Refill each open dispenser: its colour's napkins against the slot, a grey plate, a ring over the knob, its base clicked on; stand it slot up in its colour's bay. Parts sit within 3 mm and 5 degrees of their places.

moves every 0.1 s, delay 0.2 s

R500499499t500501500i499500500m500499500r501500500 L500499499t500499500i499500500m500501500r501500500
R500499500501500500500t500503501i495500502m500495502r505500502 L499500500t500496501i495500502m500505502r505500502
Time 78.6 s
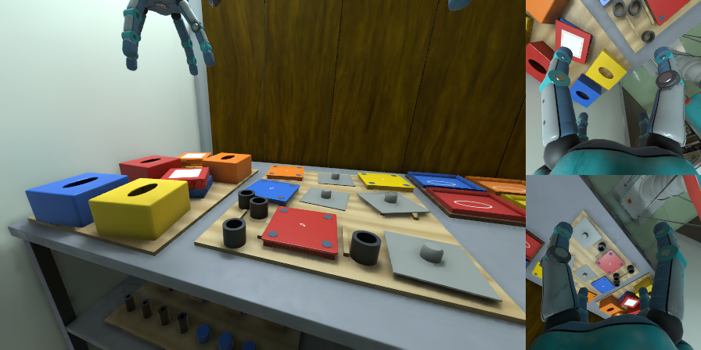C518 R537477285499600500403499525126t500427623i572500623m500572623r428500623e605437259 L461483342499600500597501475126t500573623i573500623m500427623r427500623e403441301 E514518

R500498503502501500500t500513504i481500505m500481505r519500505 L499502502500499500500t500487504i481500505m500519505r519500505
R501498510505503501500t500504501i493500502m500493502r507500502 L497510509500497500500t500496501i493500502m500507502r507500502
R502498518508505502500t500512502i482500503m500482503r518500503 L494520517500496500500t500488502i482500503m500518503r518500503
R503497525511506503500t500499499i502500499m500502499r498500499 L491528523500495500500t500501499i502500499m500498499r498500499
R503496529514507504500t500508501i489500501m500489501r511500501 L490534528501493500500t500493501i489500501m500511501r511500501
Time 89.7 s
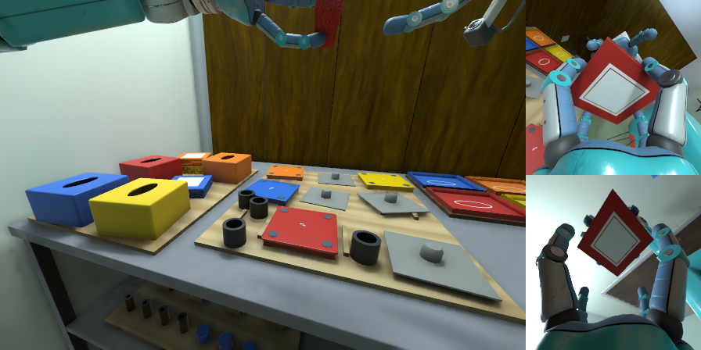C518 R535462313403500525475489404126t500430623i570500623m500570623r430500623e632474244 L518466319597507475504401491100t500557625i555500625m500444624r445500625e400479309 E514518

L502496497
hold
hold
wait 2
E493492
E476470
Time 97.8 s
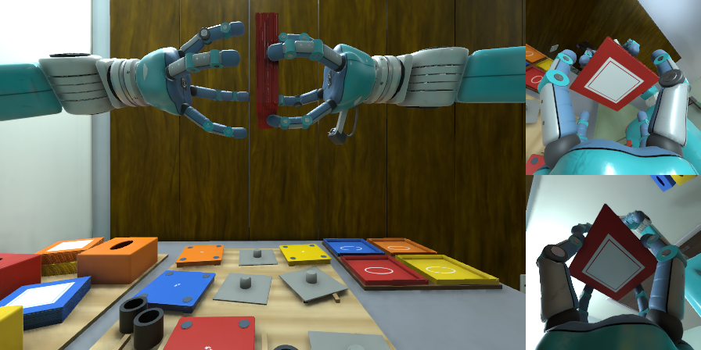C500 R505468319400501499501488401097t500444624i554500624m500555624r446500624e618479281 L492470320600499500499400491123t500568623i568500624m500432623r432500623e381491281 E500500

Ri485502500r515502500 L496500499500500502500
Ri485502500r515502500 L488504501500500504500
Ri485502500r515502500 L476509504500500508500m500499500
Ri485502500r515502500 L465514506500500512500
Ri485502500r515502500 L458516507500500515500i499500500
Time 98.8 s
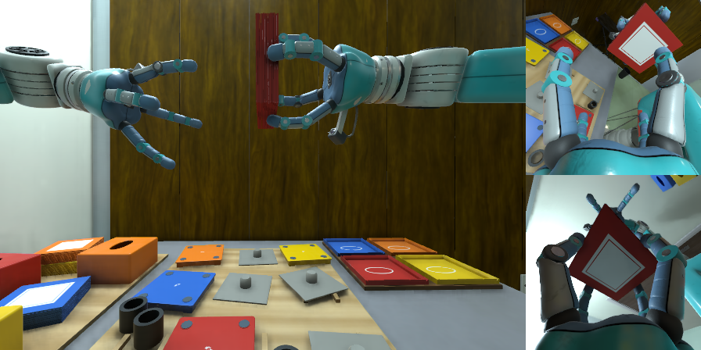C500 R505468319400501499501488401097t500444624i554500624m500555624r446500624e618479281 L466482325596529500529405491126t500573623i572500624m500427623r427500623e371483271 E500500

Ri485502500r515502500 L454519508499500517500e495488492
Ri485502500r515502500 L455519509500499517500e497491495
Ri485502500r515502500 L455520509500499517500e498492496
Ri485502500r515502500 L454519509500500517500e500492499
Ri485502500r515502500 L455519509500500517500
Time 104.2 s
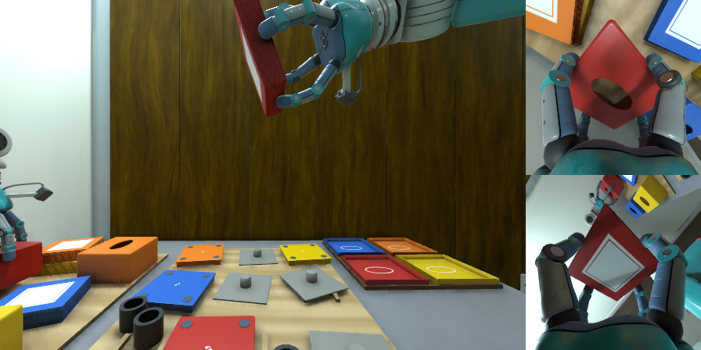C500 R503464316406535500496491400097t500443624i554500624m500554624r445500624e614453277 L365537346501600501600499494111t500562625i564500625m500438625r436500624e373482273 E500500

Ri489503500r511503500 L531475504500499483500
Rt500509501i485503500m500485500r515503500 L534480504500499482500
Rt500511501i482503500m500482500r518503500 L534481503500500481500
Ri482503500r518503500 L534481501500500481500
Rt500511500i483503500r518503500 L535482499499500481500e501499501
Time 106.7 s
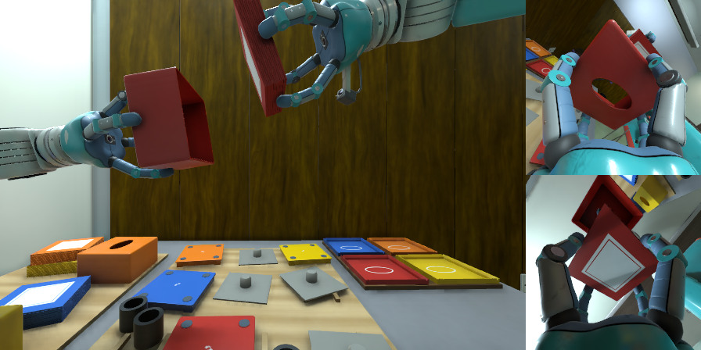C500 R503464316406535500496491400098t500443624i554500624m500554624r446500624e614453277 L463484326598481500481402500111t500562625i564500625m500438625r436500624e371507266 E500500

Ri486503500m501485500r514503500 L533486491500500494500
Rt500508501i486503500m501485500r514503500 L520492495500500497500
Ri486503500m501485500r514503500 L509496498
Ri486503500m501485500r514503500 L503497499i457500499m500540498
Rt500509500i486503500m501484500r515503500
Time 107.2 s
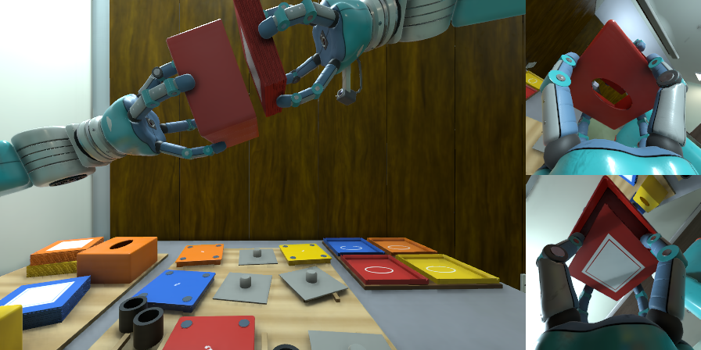C500 R503464316406535500496491400097t500444624i554500624m500554624r446500624e614453277 L479478320594466500466406501111t500562625i564500625m500438625r436500624e380517271 E500500

Ri485503500m501484500r515503500
Ri485503500m501484500r515503500
Ri486503500r514503500
Rt500508501i486503500m501485500r514503500
Ri487503500m501486500r513503500
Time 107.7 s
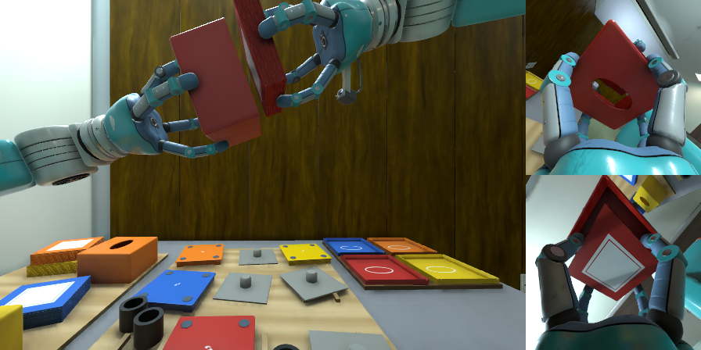C500 R503464316406535500496491400097t500444624i554500624m500554624r446500624e614453277 L480477320594466500466406501111t500562625i564500625m500438625r436500624e381517272 E500500

Rt500507501i487503500m501486500r513503500
R500499499i487503500m501486500r513503500
R500500500t500508500i486503500m501485500r514503500
R499502502500499500500t500509500i485503500m501484500r515503500
R498505505i485503500m501484500r515503500
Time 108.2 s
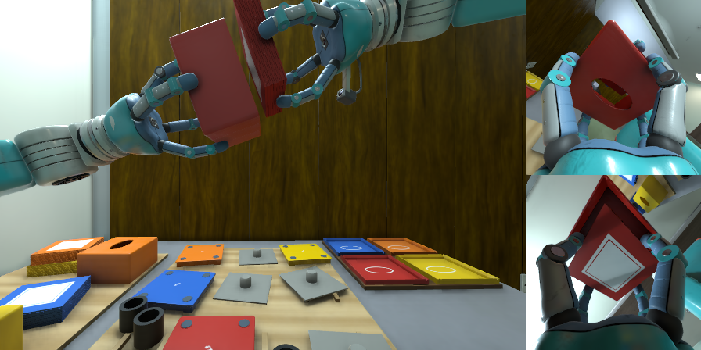C500 R503464316406535500496491400098t500443624i554500624m500554624r446500624e614453277 L480477320594466500466406501111t500562625i564500625m500438625r436500624e381517272 E500500

R496508507500499501500i485503500m501484500r515503500
R493508507i486503500m501485500r514503500
R492506505500499501500t500508501i486503500m501485500r514503500
R491504502i487503500m501486500r513503500
R492502499t500507501i487503500m501486500r513503500
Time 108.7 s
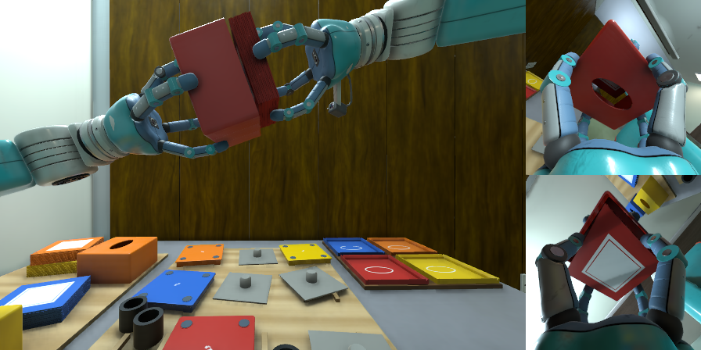C500 R500468320406534498499491400097t500444624i554500624m500554624r446500624e611457281 L480477320594466500466406501111t500562625i564500625m500438625r436500624e381517272 E500500

R495501498i487503500m501486500r513503500
R497500498t500505500i492502500m500491500r508502500
Rt500501500i499500500m500498500r501500500
Rt500499500i501500500m500501500r499500500
Rt500498500i502500500m500502500r498500500
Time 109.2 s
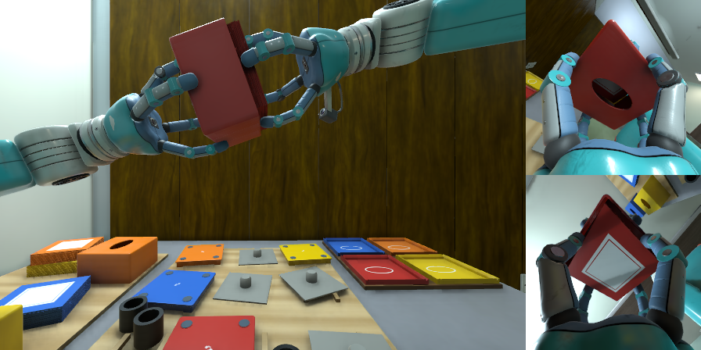C500 R497469320406534498499491400098t500443624i555500624m500555624r445500624e609457282 L480477320594466500466406501111t500562625i564500625m500438625r436500624e381517272 E500500

R501498499t500496500i503500500m500503500r497500500
Rt500493499i506500500m500506500r494500500
Rt500489499i513500500m500513500r488500500
Ri511500500m500511500
Rt500495500m500507499
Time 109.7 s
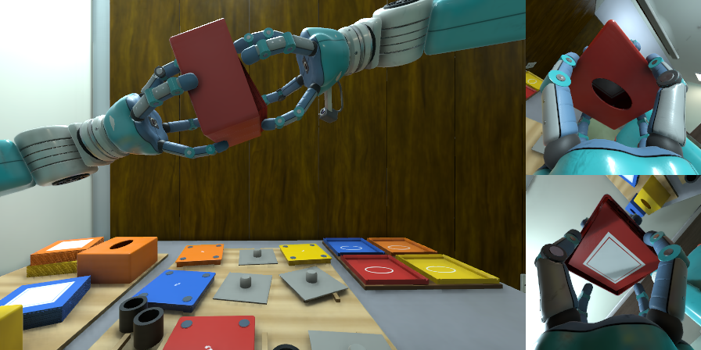C500 R497469320406534498499491400110t500437623i560500624m500560624r440500624e609457282 L480477320594466500466406501111t500562625i564500625m500438625r436500624e381517272 E500500

hold
hold
Lt500476501i456501499r544501498
hold
hold
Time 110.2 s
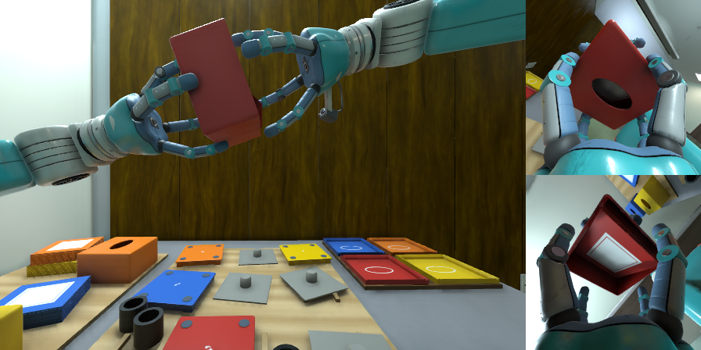C500 R497469320406534498499491400126t500430623i570500624m500569623r431500624e609457282 L480477320594466500466406501111t500562625i564500625m500438625r436500624e381517272 E500500

hold
R501498499
hold
R502498499
Rt500497500i503500500m500503500r497500500
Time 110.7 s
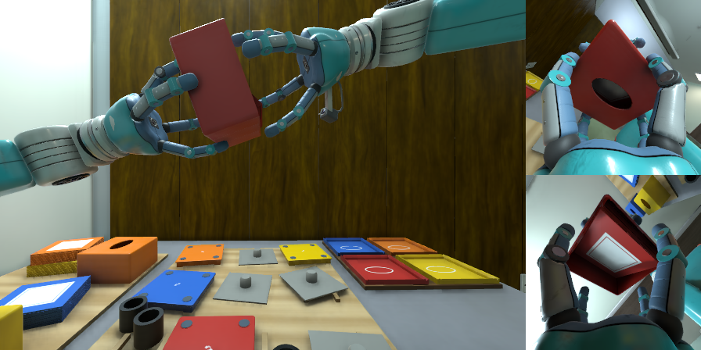C500 R498469320406534498499491400126t500430623i570500624m500569623r431500624e610457282 L480477320594466500466406501111t500562625i564500625m500438625r436500624e381517272 E500500

hold
Rt500498500
R500498499
hold
hold
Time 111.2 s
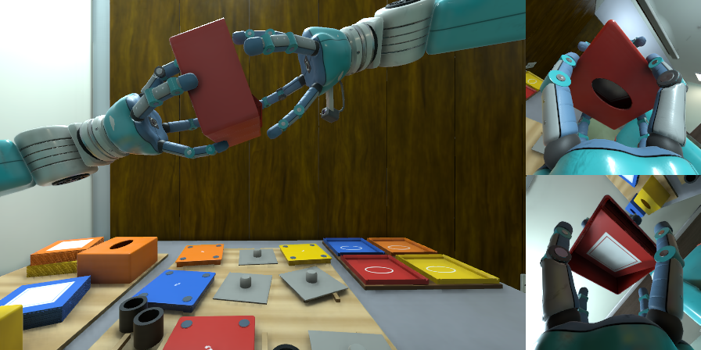C500 R498469320406534498499491400126t500427623i573500623m500573623r428500623e610457282 L480477320594466500466406501111t500562625i564500625m500438625r436500624e381517272 E500500

R499499498501500500500
R498500498503499500500
R495502499505499500500
R492503499506499500500
R491503498505499500500
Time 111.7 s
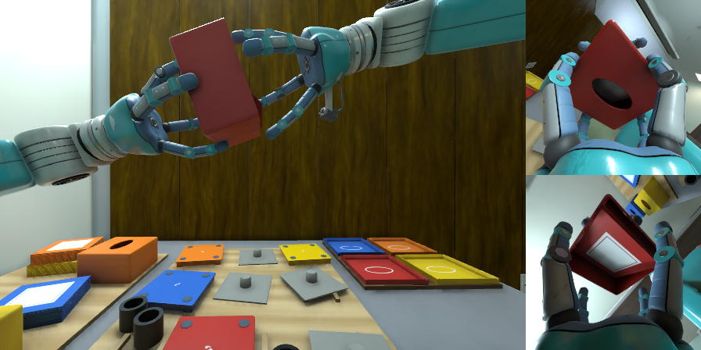C500 R497469320406534498500494400126t500427623i573500624m500573623r428500623e610457282 L480477320594466500466406501111t500562625i564500625m500438625r436500624e381517272 E500500

R491502499
R494501499
R497499499
hold
hold
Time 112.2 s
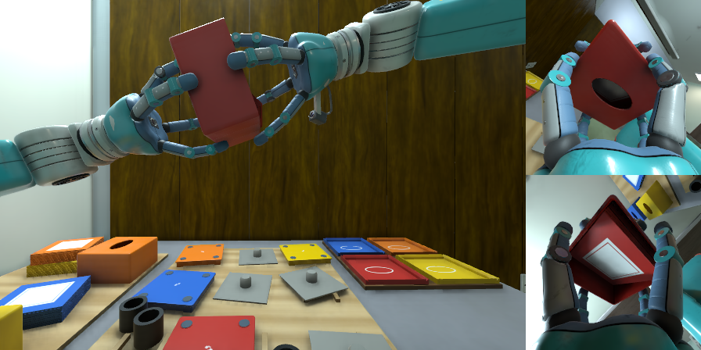C500 R493471320406534499501499400126t500427623i573500624m500573623r428500623e607458284 L480477320594466500466406501111t500562625i564500625m500438625r436500624e381517272 E500500

R499499499t500504500i495500500m500496500r504500500
Rt500512500i488500500m500488500r512500500 Li455501498m499539498r544501498
Rm500488500
Rt500509500i491500499m500491500r509500499
Rt500504502i494500502m500490503r506500502
R501498499t500515504i477500504m500473504r523500504
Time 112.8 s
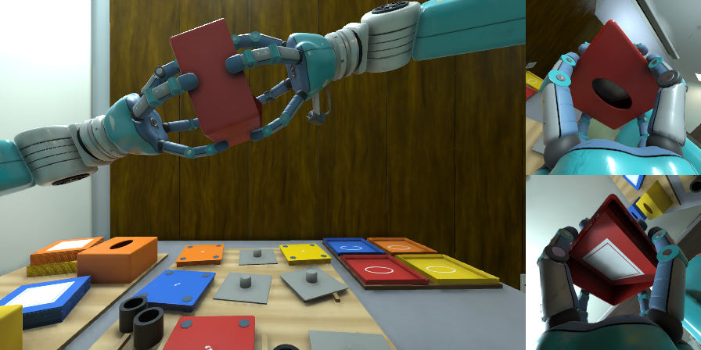C500 R493471320406534499500499400117t500435623i564500624m500566623r436500624e606458284 L480477320594466500466406501111t500562625i564500625m500438625r436500624e381517272 E500500

Rt500527503i460500501m500457500r540500501
Rt500528502i460500500m500456499r540500500
Rm500457499
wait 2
L500499498t500488502i477501503m500520502r523501503
Lt500499500i500500501m500500501r500500501
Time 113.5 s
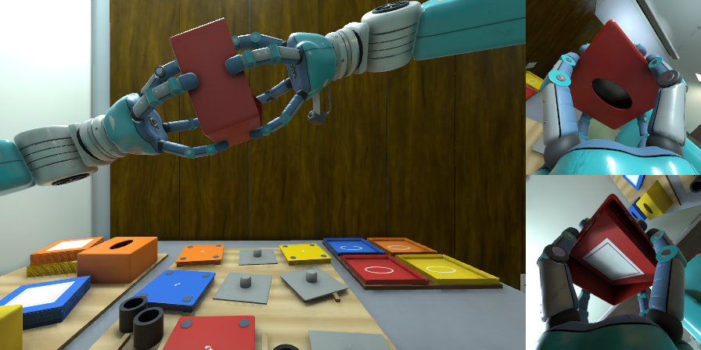C500 R493471320406534499500499400115t500436624i562500625m500564624r438500625e607458284 L480477320594466501466406501111t500562625i564500625m500438625r436500624e381517272 E500500

Lt500501500i501500500m500499500r498500500
Lt500503500i502500500m500498500r498500500
Lt500503500i502500500m500497500r497500500
Lt500507500i503500500m500496500r496500500
Lt500506499i504500499m500495499r496500499
Lm500496499r497500499
Lt500502499m500497499
Lm500497499
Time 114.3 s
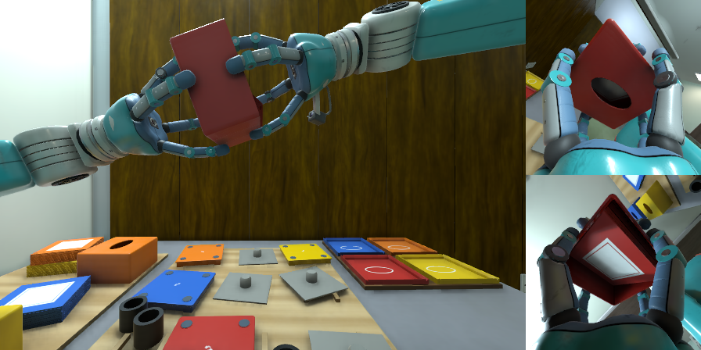C500 R493471320406534499500499400115t500436624i562500625m500564624r438500625e607458284 L480477320594466500466406501126t500571624i570500624m500431624r429500624e381517272 E500500

L498499499i501500500r499500500
L494501499
L485504499500500501500t500492500i492500500m500508500r508500500
L474509499500500502500t500488500i488500500m500512500r512500500e484495486
R502499498500500499500 L471514500500500506500e481490484
R504502497500500497500 L475516501500500511500t500491499i490500499m500510499r510500499e482485487
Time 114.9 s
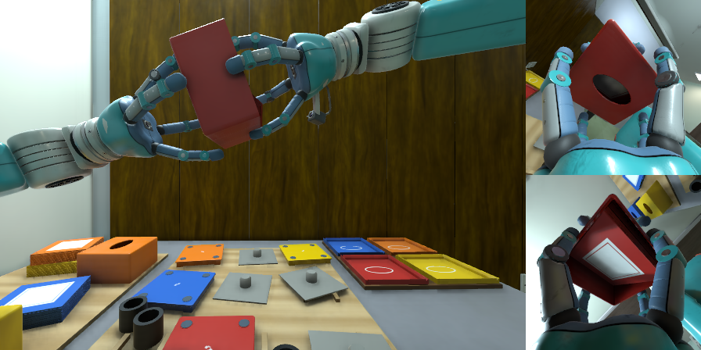C500 R493471320406534499500499400115t500436624i562500625m500564624r438500625e606457284 L475479320594467500467406501123t500569624i568500624m500432624r432500624e377516268 E500500

R512508497500500494500 L483516501499500514500t500494499i490500499m500510499r510500499e483477492
R523517495500500489500 L489516502499501517500t500494500i489500500m500511500r511500500
R532524493500500485500 L493516502499501519500t500494500i488500500m500512500r512500500
R537527492500500482500 L495516502499500519500t500493500i488500500m500512500r512500500
R539529492500500481500 L494516502500499519500t500493500i488500500m500512500r512500500
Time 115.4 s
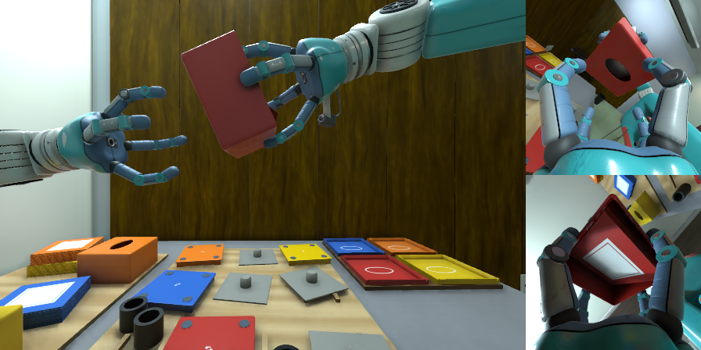C500 R501478319411546499500499400115t500436624i562500625m500564624r438500625e611454280 L465489321600491500491400502094t500556623i552500623m500448623r448500623e368504264 E500500

R538529492500500481500 L494515502500500519500t500492500i488500500m500512500r512500500
R538530492500500481500 L495515502499500519500t500492500i488500500m500512500r512500500
R539530493500499481500 L495516502499500518500t500492500i495500500m500505500r505500500
R539530492500499481500 L494516502499500518500t500489500i495500500m500505500r505500500
R537530492500500481500 L494516503500499519500t500488500r503500500
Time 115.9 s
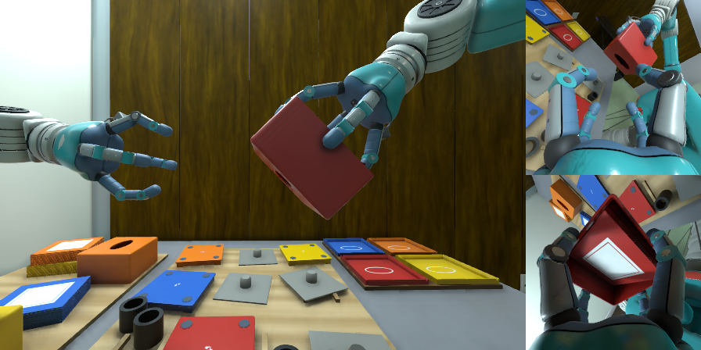C500 R520494315430572499500499400115t500436624i562500625m500564624r438500625e616449273 L462499323597523500523403503068t500545623i536500623m500464623r463500623e367492265 E500500

R537530492500500480500e503492492 L495515503500499519500t500495499i489500498m500511498r511500498
R538530492501499480500e501493494 L495516502499500519500t500498500i498500500m500501500r502500500
R538530492501500481500e502496495 L495516502499500519500t500494499i492500498m500508498r507500498
R538531492500500481500e501498498 L496516502500499519500t500497501i503500501m500497501r497500501
R537532492500500481500 L496516502500499519500t500498500
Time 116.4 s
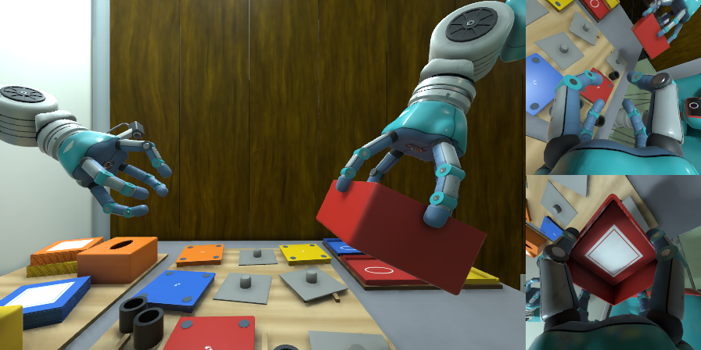C500 R542512311461592499501499400115t500436624i562500625m500564624r438500625e619446268 L458509325583555500555417505048t500534623i528500622m500472622r472500622e369483268 E500500

R534535493500499482500 L495516502499500518500r496500501
R528538494500499485500 L495516502499500518500
R520540495500500489500 L496516502500499519500
R511538496500500494500 L495516502500499519500i501500500m500499500
R504532498e493512513 L495517502500500518500
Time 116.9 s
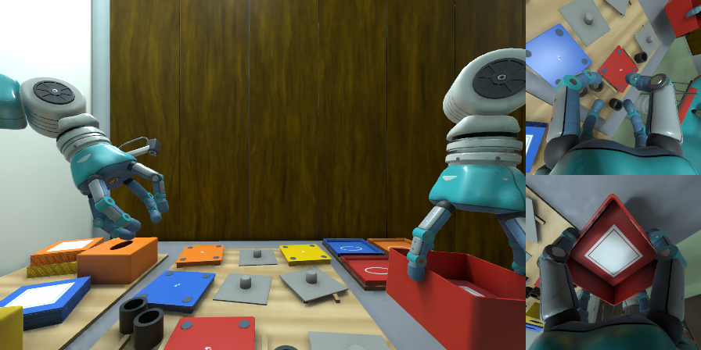C500 R562532308494600499501499400115t500436624i562500625m500564624r438500625e619448270 L455520326559581499581441506048t500531623i530500623m500470623r470500623e374476274 E500500

R500523499 L496517502500500518500
R499512499 L496517502499499519500
R500505499 L496518502499499519500
L496522503500499518500
L496527503500499516500
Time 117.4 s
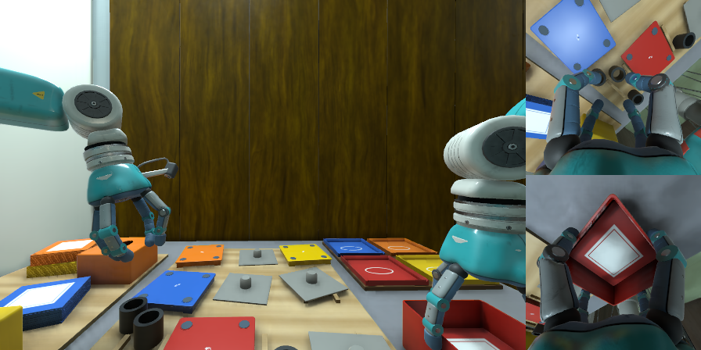C500 R565548307499600500501500400115t500436624i562500625m500564624r438500625e616453275 L451531328527596499596473507049t500531623i531500623m500469623r469500623e383473281 E500500

L497531502500500513500
L499526501500500508500e512507508
L499516500500500504500
Ri460500500m500456499 L500506500
hold
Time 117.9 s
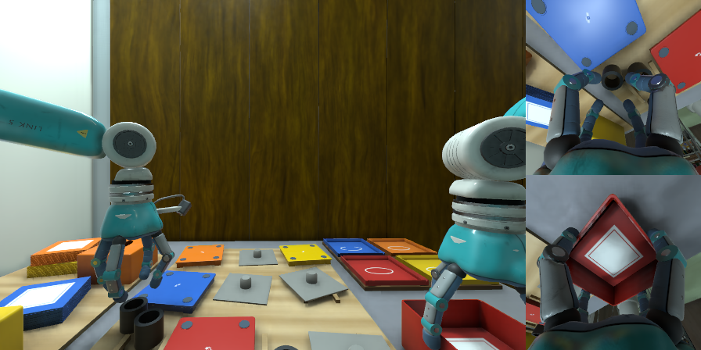C500 R565548308499600500501500400115t500436624i562500625m500564624r438500625e616453276 L449545329501600499600499508049t500531623i531500623m500469623r469500623e392475288 E500500

hold
hold
R500501498500500500500t500514502i480500502m500477503r520500502 L501500499
R500499498t500501500i499500500m500500501r500500501 L501503498
R500499499500501500500t500498500i501500500m500501500r499500500 L500508497501500499500
Rt500497500i503500500m500502500r498500500 L500511497
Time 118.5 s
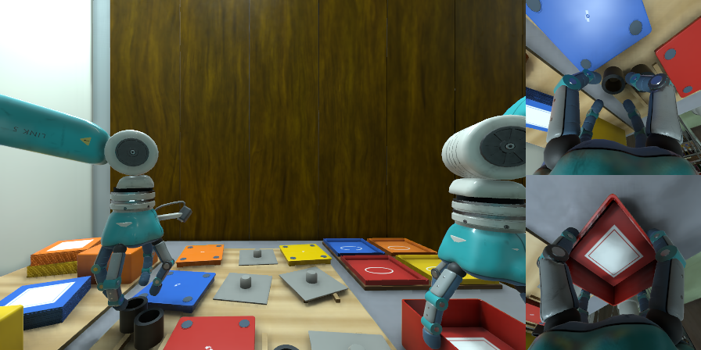C500 R565547308500600500501500400115t500436624i562500625m500564624r438500625e616453276 L449547330500600499600500508049t500531623i531500623m500469623r469500623e392476289 E500500

Rt500497500i503500500m500503500r497500500 L500511498
R500498499t500494500i504500500m500505500r495500500 L501510499
R501494499i505500500r494500500 L500507499
R500487499t500502500i499500499m500496500r501500499 L499503499t500496500i495500500m500505500r504500500
R499476501500499500500t500512500i491500499m500489500r509500499 Lt500488500i488500500m500512500r512500500
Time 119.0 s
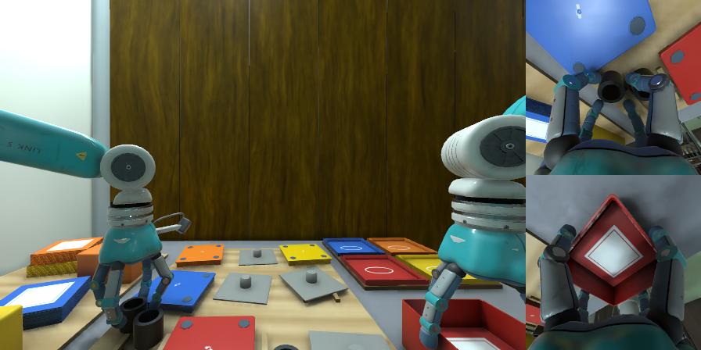C500 R565547307500600500500500400126t500430624i567500625m500570624r433500625e616453275 L449553329501600500600499508049t500531623i531500623m500469623r469500623e392479288 E500500

R496467504t500511499
R488469514501497500500t500509499i492500499m500490499r508500499 Lt500496499i493500498m500507498r507500498
R481477525501494500500t500507499i491500499m500490499r509500499 L500499500t500492496i485500493m500515493r514500494
R473490535500492500500t500506499i490500499m500489499r510500499e470500523 Lt500486492i477500487m500524487r522500488
R469501541500491500500t500506500i489500500m500489500r510500500 Lt500484492i476500487m500524487r523500488
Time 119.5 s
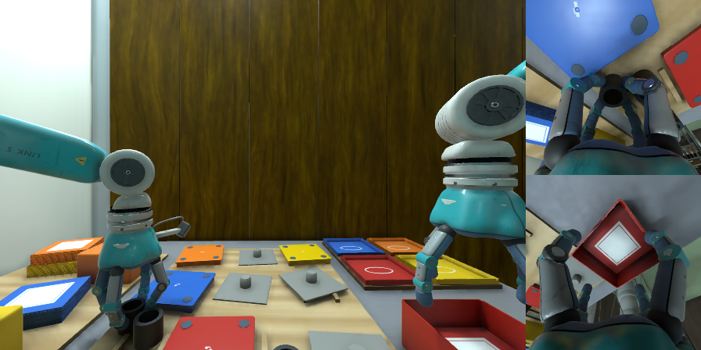C500 R562535310500600500503500400107t500439623i560500624m500560624r440500624e616448273 L449554329500600500600500508034t500523624i524500624m500476624r476500624e392479289 E500500

R467505543500490499500t500506500i488500500m500488500r511500500 Li477500488m500523488
R467506543500490499500t500507500i488500500m500487500r512500500
R466505543501491500500t500508500i488500500m500488500r511500500
R467506542501491500500t500508500i488500500m500488500r512500500
R468508542501491500500t500508500i488500500m500488500r512500500
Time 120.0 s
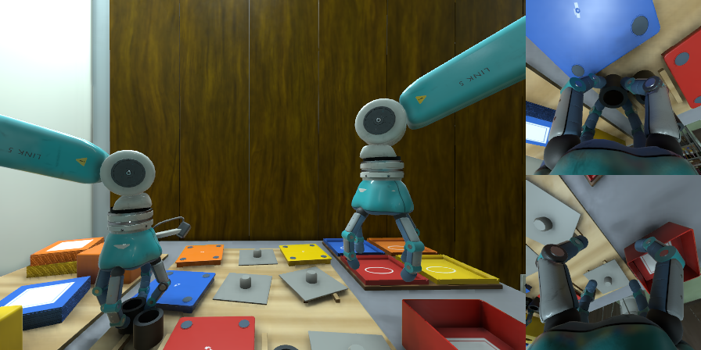C500 R546535332501600499520499402081t500449623i544500623m500543623r455500623e596454288 L449555329500600500600500508031t500522622i522500622m500477623r478500622e392480289 E500500

R469512542502491500500t500511500i493500500m500495500r511500500
R474518535502493500500t500512500i495500500m500495500r506500500
R481522526501494500500t500512500i496500500m500497500r504500500
R490517514t500502500i494500499m500494499r505500499
R497510505t500506498i486500496m500486496r514500496
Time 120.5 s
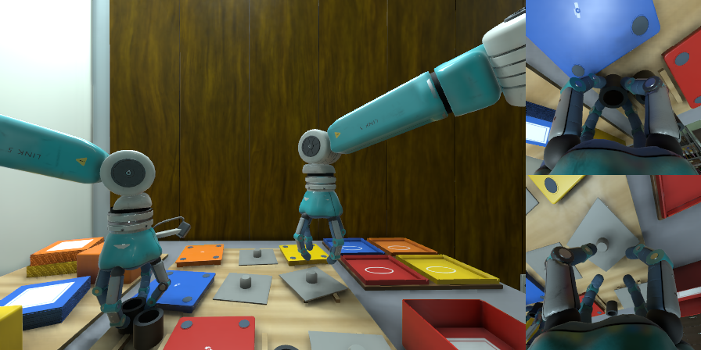C500 R528542354500600500536500407054t500464623i531500623m500531623r470500623e570471297 L449555329501600500600499508031t500522622i522500622m500477623r478500622e392480288 E500500

Rt500502499i497500499m500498499r503500499
Rt500510498i491500497m500492497r509500497
R500498500t500501501i506500502m500506502r494500502
Rt500500501i506500502r494500502
hold
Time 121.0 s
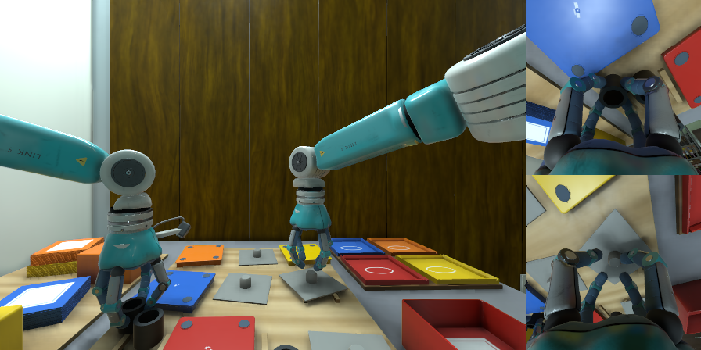C500 R526548358500600500538500408036t500472622i522500621m500522621r478500621e563478298 L449555329501600500600499508031t500522622i522500622m500477623r478500622e392480288 E500500

hold
hold
R501500499
R501502498
R501506497
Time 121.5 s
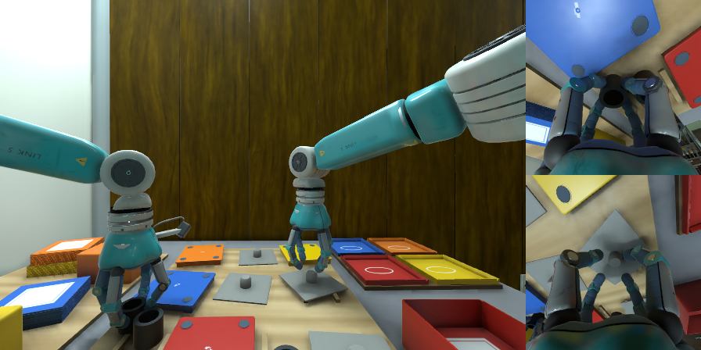C500 R526548358500600500538500408041t500473623i527500623m500527623r473500623e563478298 L449555329501600500600499508031t500522622i522500622m500477623r478500622e392480288 E500500

R501509496
R501510497
R501509499
R500506499
R500502499
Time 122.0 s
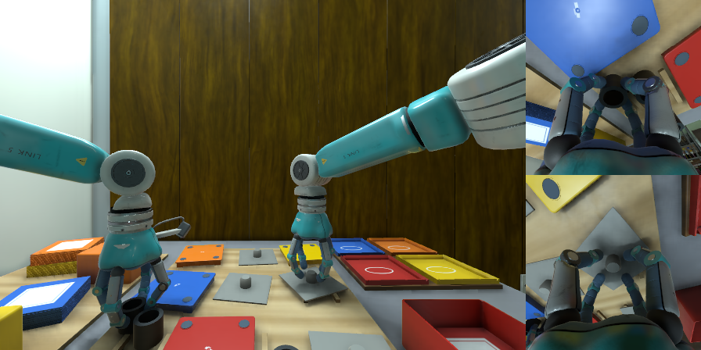C500 R526553357500600500538500408041t500472623i527500623m500527623r473500623e564480298 L449555329501600500600499508031t500522622i522500622m500477623r478500622e392480288 E500500

R500500499
Rt500504500i496500500m500496500r505500500
Rt500511500i488500500m500489500r513500500
Rt500511500i488500500m500488500
Rt500512500i488500500m500488500r512500500
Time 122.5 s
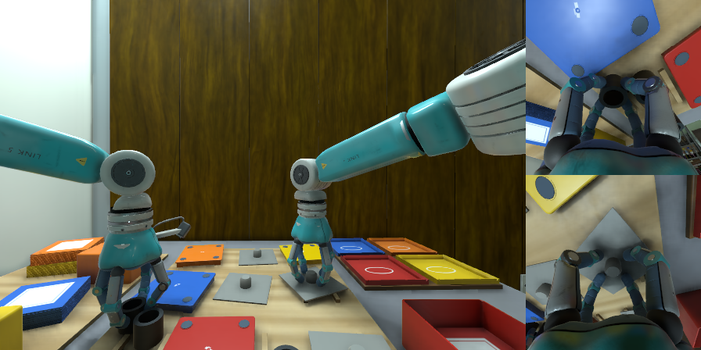C500 R526555357500600500538500408038t500474623i526500623m500526623r474500623e564481298 L449555329501600500600499508031t500522622i522500622m500477623r478500622e392480288 E500500

Rt500503499i494500498m500495498r506500497
Rt500508496i486500493m500487493r515500492 Li478501489r522501488
Rt500515490i476500484m500477485r524500484
Rt500519488i472500481m500473482r528500481
Rt500518489i473500482m500474483r527500482
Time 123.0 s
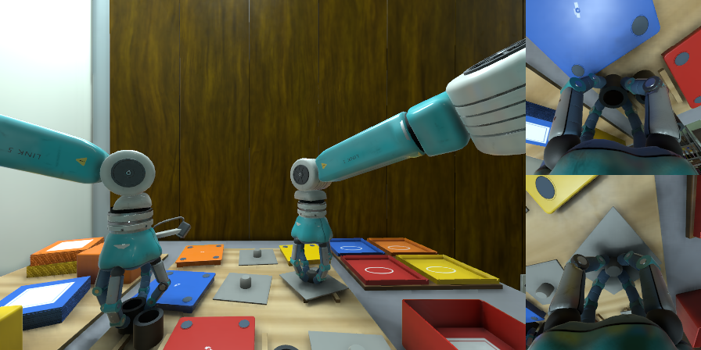C500 R526555357500600500538500408019t500484623i517500623m500516623r484500623e564481298 L449555329501600500600499508031t500522622i522500622m500477623r478500622e392480288 E500500

Rt500517490r526500483
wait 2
R500493499
R501487498
R504477493500501500500
R509469486500503500500
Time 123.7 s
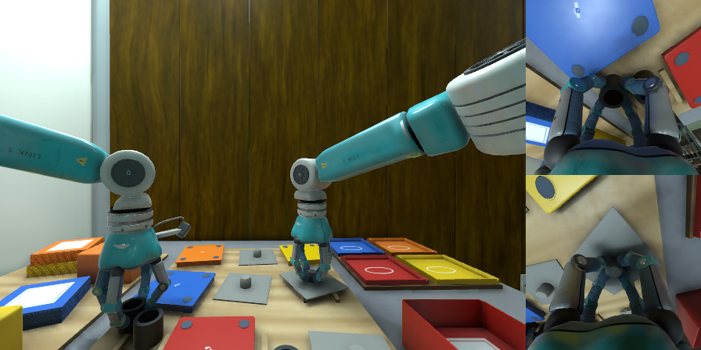C500 R526554357500600500538500408018t500485622i516500623m500516622r485500622e564481298 L449555329501600500600499508031t500522622i522500622m500477623r478500622e392480288 E500500

R517470475500505500500
R524476465500507500500e543460489
R529482459500509500500
R529486456500510500500
R529488456499509500500
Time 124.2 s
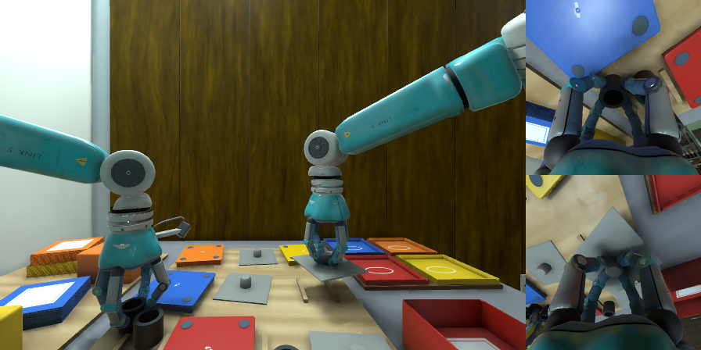C500 R533541347500600501531501405018t500485622i516500623m500516622r485500622e580464295 L449555329501600500600499508031t500522622i522500622m500477623r478500622e392480288 E500500

R529488456499509500500
R529488456500509500500
R529488456500509500500
R529493458499509500500
R527499461499508500500
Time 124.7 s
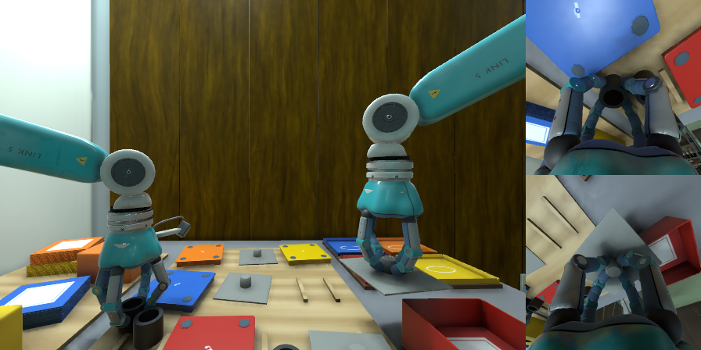C500 R551533322501600502512502401018t500485622i516500623m500516622r485500622e606448280 L449554329501600500600499508031t500522622i522500622m500477623r478500622e392479288 E500500

R521508469499506499500 Li478501489r522501489
R514514479500505499500e511501492
R507513489e503502499 L500499499
R502507496e500503502
R500503498499500500500e499502502
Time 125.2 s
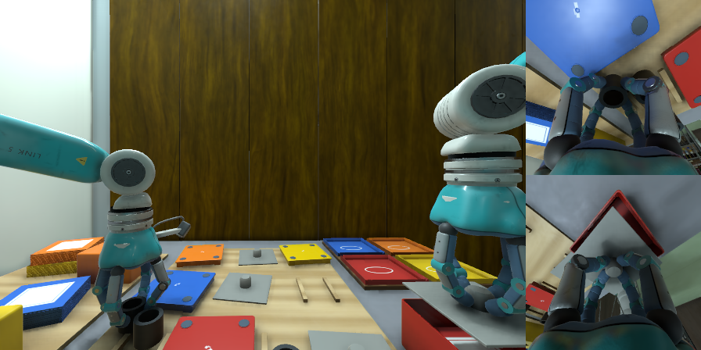C500 R562536306501600502500502400018t500485622i516500623m500516622r485500622e616447272 L449554329501600500600499508031t500522622i522500622m500477623r478500622e392480289 E500500

R500500499
Li478501489r522501489
Li478501489r522501489
Li478501489r522501489
Li478501489r522501489
